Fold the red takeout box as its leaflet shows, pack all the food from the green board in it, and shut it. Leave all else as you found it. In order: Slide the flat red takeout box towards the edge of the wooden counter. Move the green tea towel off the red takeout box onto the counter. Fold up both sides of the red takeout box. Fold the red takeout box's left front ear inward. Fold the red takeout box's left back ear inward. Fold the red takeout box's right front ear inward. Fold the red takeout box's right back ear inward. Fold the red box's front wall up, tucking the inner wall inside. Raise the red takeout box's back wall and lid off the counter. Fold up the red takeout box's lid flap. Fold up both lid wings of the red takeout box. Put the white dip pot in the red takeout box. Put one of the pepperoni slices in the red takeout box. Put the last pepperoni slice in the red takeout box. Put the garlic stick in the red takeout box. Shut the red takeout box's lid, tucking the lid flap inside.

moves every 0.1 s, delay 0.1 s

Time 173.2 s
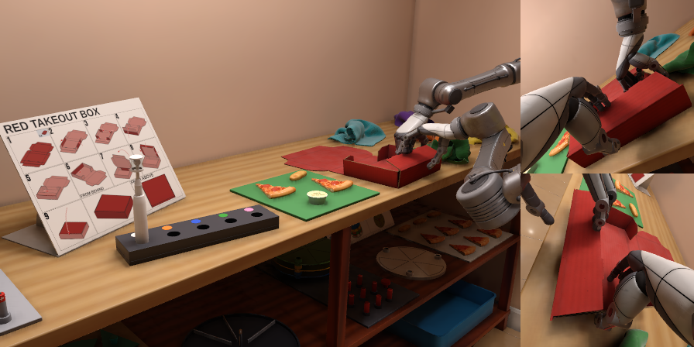C517 R626608656518598507406519473045t512509633i516593635m506547580r489544572e725534667 L622597622471591528565541436064t512489634i525409635m507409635r488408631e626591513

Ri504501501
L498502501499500499500t500499500i500501500m500499500r500502500
L496506504496500496500t500494500i500504500m500502500
R506518498 L494508507493500493500t501484499i499509500m500505500r500504500
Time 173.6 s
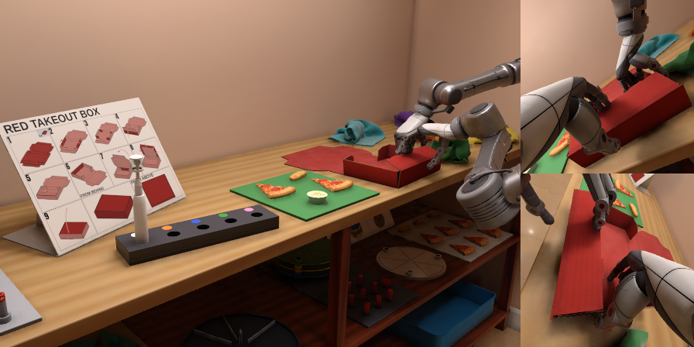C517 R626609656518598506406519473046t512508633i516594634m506547580r489544572e725534667 L621597622472592527566539436064t512489634i525409635m507409635r488409631e625591514

L494509507491500491500t502472496i499516499m500509499
L495509506491500490500t502473495i499516498m500511499r500504500
L495508505490500489500t498510501i500499500m500502500r500503500e497488514
Ri503501501 L495507504491500491500t497515502
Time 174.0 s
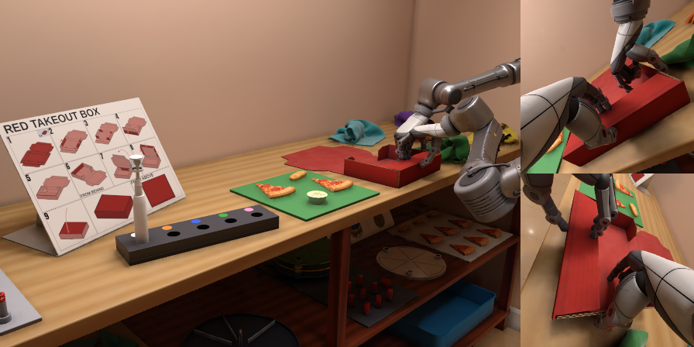C517 R626609656518598507406519473046t512508633i516594634m506547580r489544572e725534667 L620601624485598515570521432034t515470632i524420635m507419634r489413631e625587519

L496507503494500495500t497516502i501493501m500496501
Lt499506500i501495500m500496502
Lt500499499i501497500m500495503
Lt500497500i500501500m500494504
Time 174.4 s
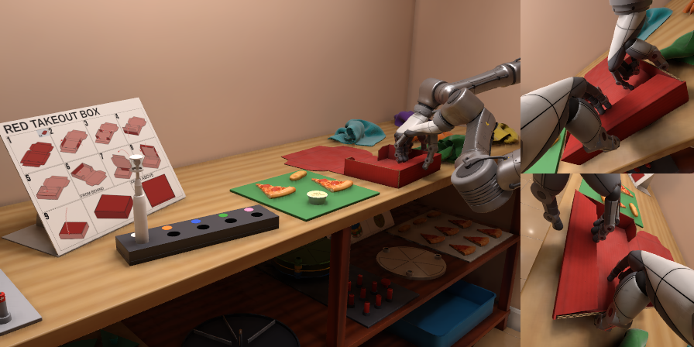C517 R626609656518598507406519473047t512508633i516594634m506547580r489544572e725534667 L619601625490599509571513431053t513486634i525414635m506419633r489414631e624585521

L499506500497500496500t501496500i500504500m500499503r500503500
L498509501492500491500t501496500i499505500m500500502r500504500
Ri504500502 L497512501488500487500t501495500i500505500m500502502r500505500
L497515501486500485500t501496500i500505500m500502502r500505500e500487516
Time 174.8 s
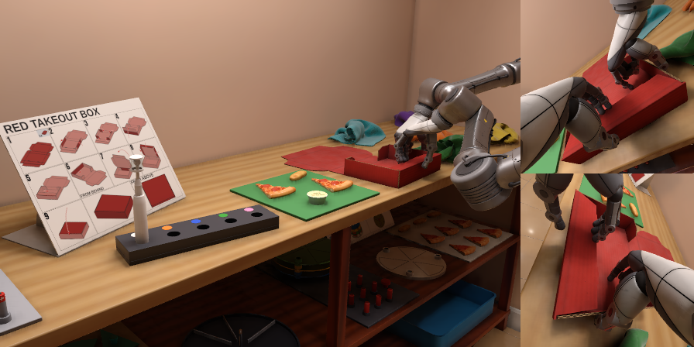C517 R626609656518598507406519473047t512508633i516594634m506547580r489544572e725534667 L619601625497600503572504430046t513481634i525417635m506419633r489418631e624582525

R506519498 L498517501485500485500t501496500r500505500e494479515
L498516501485500485500t501496500i500505500m500501503r500505500e490472515
L496508502486500486500i500504500m500498501r500503500e493471517
R507518498 L497507501487500486500t500496499i499502500m500500501r500502500e497473518
